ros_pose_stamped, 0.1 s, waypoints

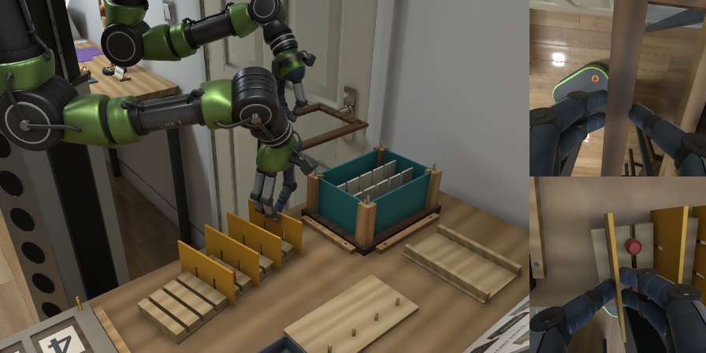R 450 -86 79, -5 -11 -99, -42 -90 13, 0, tips 0 -8 145, 12 8 146, -12 8 146. L 396 228 143, 0 0 -100, 81 -58 0, 17, tips 0 18 145, 12 -16 146, -12 -16 146. Base. Camera 658 -795 566, -26 83 -49, 96 29 -2
right_pose: {position: {x: 0.4501, y: -0.0855, z: 0.0786}, orientation: {x: 0.974, y: -0.216, z: -0.013, w: 0.061}}
right_gripper: {position: 0.0000}
right_thumb: {thumb_x: 0.0000, thumb_y: -0.0079, thumb_z: 0.1446}
right_index: {index_x: 0.0115, index_y: 0.0076, index_z: 0.1463}
right_middle: {middle_x: -0.0115, middle_y: 0.0078, middle_z: 0.1464}
left_pose: {position: {x: 0.3956, y: 0.2284, z: 0.1430}, orientation: {x: -0.890, y: -0.456, z: 0.000, w: 0.001}}
left_gripper: {position: 0.0169}
left_thumb: {thumb_x: 0.0000, thumb_y: 0.0177, thumb_z: 0.1449}
left_index: {index_x: 0.0115, index_y: -0.0162, index_z: 0.1464}
left_middle: {middle_x: -0.0115, middle_y: -0.0164, middle_z: 0.1460}
base: {forward: 0.0000, left: 0.0000, turn_left: 0.000}

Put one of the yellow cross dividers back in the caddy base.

right_pose: {position: {x: 0.4513, y: -0.0850, z: 0.0871}, orientation: {x: 0.975, y: -0.215, z: -0.011, w: 0.057}}
right_thumb: {thumb_x: 0.0000, thumb_y: 0.0066, thumb_z: 0.1369}
right_index: {index_x: 0.0115, index_y: -0.0054, index_z: 0.1407}
right_middle: {middle_x: -0.0115, middle_y: -0.0043, middle_z: 0.1413}
left_pose: {position: {x: 0.3959, y: 0.2291, z: 0.1430}, orientation: {x: -0.891, y: -0.453, z: 0.003, w: -0.002}}
left_gripper: {position: 0.0028}
left_thumb: {thumb_x: 0.0000, thumb_y: -0.0049, thumb_z: 0.1347}
left_index: {index_x: 0.0115, index_y: 0.0011, index_z: 0.1393}
left_middle: {middle_x: -0.0115, middle_y: 0.0007, middle_z: 0.1390}
base: {forward: -0.0006, left: 0.0002, turn_left: 0.000}
